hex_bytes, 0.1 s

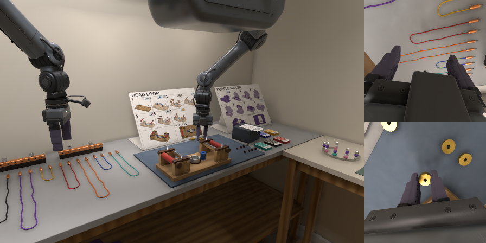R 104 398 1083, -1 100 0, 100 1 -2, 24. L -410 298 749, 0 100 0, -19 0 98, 94. Base. Camera 457, 1 28 96, 100 -2 0

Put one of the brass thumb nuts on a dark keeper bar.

77478D7957E8805704CC3800800800800800800000800800800
